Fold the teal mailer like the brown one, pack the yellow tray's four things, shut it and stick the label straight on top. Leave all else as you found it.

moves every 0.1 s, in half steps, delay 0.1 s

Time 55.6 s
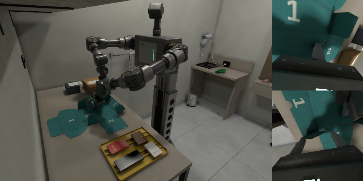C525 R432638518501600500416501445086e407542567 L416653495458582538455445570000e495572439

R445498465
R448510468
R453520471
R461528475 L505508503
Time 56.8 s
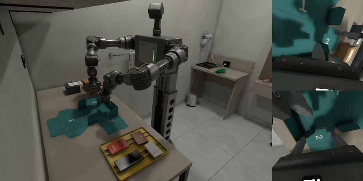C525 R417638508501600500416501445084e409542562 L430639495452581532455445570000e502565427

L545476570487484521500e457496546
L522492567490488516500e447504562
L507502543494492508500
L501500517
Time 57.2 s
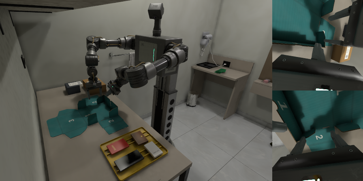C525 R418638508501600500416501446084e409542562 L440633509436575518455445570000e496565434

L498500501500500500500
hold
hold
L493510501500496500500
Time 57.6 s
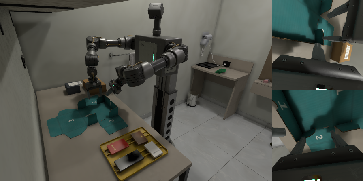C525 R417638508501600500416501446084e409542562 L441633511435574516455445570000e494565437

L487516500500492500500
L490518500
R500510503 L494516499
R500498503 L499512498
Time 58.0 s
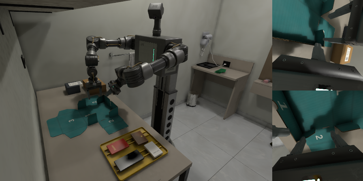C525 R417638508501600500416501446084e409542562 L439635511435574514452445569000e493567439

R498484501500500503525
R491468495500500500500
R479462487
R463476474503498497500
